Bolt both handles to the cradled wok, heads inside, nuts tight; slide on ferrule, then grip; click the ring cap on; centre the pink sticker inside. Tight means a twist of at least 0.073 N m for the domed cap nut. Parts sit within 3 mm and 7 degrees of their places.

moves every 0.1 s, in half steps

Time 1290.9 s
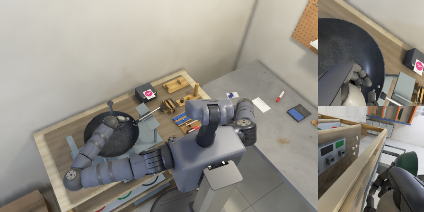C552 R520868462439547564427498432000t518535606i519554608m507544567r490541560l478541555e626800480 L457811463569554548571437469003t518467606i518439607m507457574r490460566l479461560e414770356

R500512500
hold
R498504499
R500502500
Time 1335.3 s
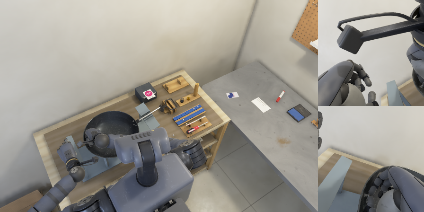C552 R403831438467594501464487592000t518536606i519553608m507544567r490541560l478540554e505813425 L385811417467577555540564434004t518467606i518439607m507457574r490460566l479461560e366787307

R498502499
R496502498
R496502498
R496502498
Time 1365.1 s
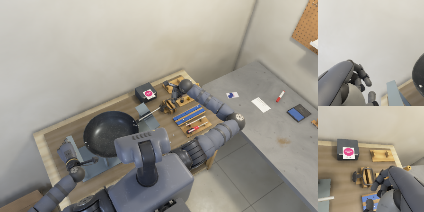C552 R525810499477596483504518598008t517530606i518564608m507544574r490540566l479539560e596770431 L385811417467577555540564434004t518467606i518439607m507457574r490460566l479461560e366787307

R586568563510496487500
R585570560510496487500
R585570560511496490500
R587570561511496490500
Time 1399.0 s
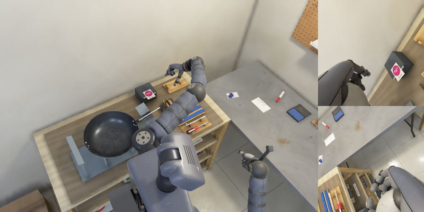C552 R606800405457546578572569499005t518532606i518562608m506543574r490540566l479539560e598807303 L521801532452582470552500414053t515498625i515405627m507457574r490460566l479461560e544738449

L510578507t500491500
L510578507t500487500i500509499
L509578504t500487500i500512500
L509578504t500490499i500512500
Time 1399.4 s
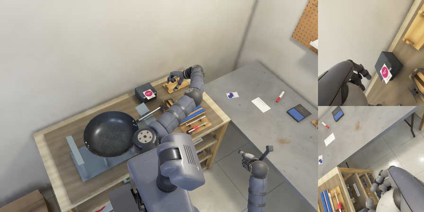C552 R606800405457546578572569499005t518532606i518562608m506543574r490540566l479539560e598807303 L524818534451582470552500415033t515485625i515417625m507457574r490460566l479461560e542751452

L510578507t500502499i500504500
L510576507500500500500t500492499i501510499m500500499r500500499l500500499
L506566505t499500500i500503500m500500501r500500501l501500500
L505554504t500497500i500504500
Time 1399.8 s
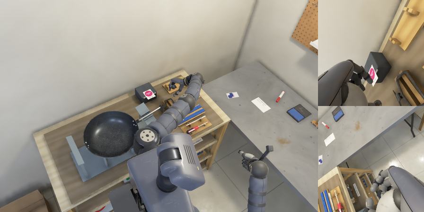C552 R606800405457546578572569499005t518532606i518562608m506543574r490540566l479539560e598807303 L526834535451582470552500414022t515479624i516427625m507457574r490460565l479461559e535766457

L502546501t501492499i501509499m499500500r499500500
L494544495t502476494i503524493m500500497r500500497l500500498
L487542490t500497500i500504500m500499500r500500499l499500500
L482538487t499508502i498490502m500500501r500500501l500500501
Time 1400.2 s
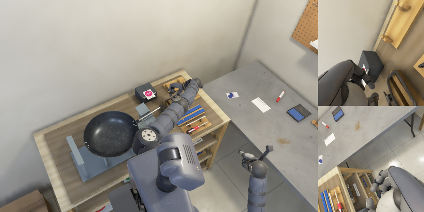C552 R606800405457546578572569499005t518532606i518562608m506543574r490540566l479539560e598807303 L524844534451582470552500414000t516465621i517443622m506457573r490460564l479461558e530775458

L480536486l500500501e523512484
L483528490
L487520494
L493510497t500501500
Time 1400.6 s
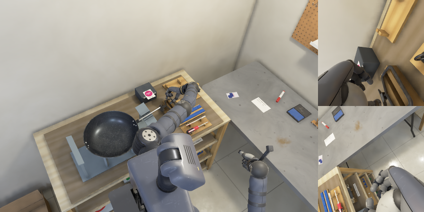C552 R606800405457546578572569499005t518532606i518562608m506543574r490540566l479539560e598807303 L521850532451582470552500414021t515478625i515428625m506457574r490460566l479461560e533777455

hold
hold
hold
hold
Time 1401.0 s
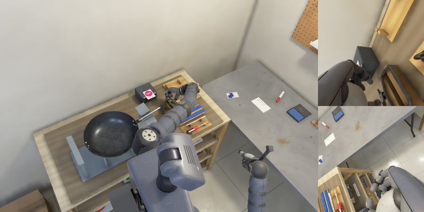C552 R606800405457546578572569499005t518532606i518562608m506543574r490540566l479539560e598807303 L520851532451582470552500414021t515478624i515428625m506457574r490460566l479461560e533777455

hold
L495508496500502500500
L489520491500506500500
L481530485502510501500
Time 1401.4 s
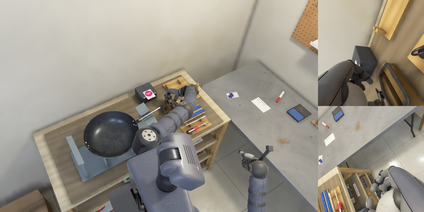C552 R606800405457546578572569499005t518532606i518562608m506543574r490540566l479539560e598807303 L519854531450582472549500413021t515478624i515428625m506457574r490460566l479461560e535777453

L477534483502512501500
L481528485
L484522491500504500500
L489516495
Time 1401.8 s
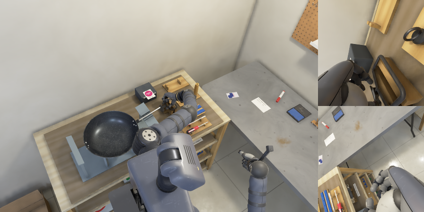C552 R606800405457546578572569499005t518532606i518562608m506543574r490540566l479539560e598807303 L515860528449582475544500410021t515478624i515428625m506457574r490460566l479461560e540778449

L493512497
hold
L498500499
hold
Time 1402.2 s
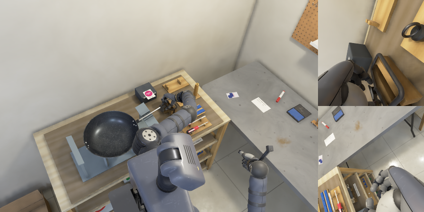C552 R606800405457546578572569499005t518532606i518562608m506543574r490540566l479539560e598807303 L514861528449582475545500410021t515478624i515428625m506457574r490460566l479461560e540779449

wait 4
L503500499
hold
L500500500
hold
hold
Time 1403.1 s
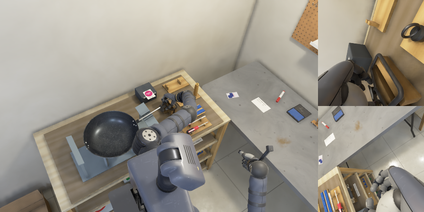C552 R606800405457546578572569499005t518532606i518562608m506543574r490540566l479539560e598807303 L514861528449582475545500410021t515478624i515428625m506457574r490460566l479461560e539779449

Lt500494500i500505500
hold
Li500505500
Lt500495500i500505500
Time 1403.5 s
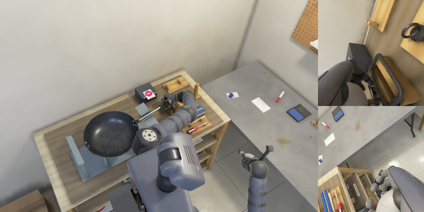C552 R606800405457546578572569499005t518532606i518562608m506543574r490540566l479539560e598807303 L514861528449582475545500410013t515473624i515432625m506457574r490460566l479461560e539779449

Lt500496500i500505500
Lt500496500i500505500
Lt500496500i500505500
Lt500501500i500505500
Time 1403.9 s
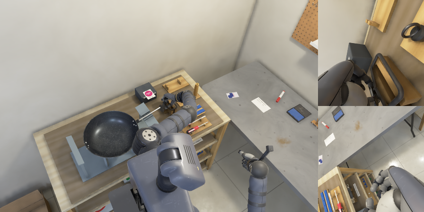C552 R606800405457546578572569499005t518532606i518562608m506543574r490540566l479539560e598807303 L514861528449582475545500410007t515469625i515437626m506457574r490460566l479461560e539779449

Lt500498499i500502499
Lt501484495i502515495m500500498r500500499l500500499
Lt503469488i505527488m500500497r500500497l501500497
Lt505462481i507535481m500500497
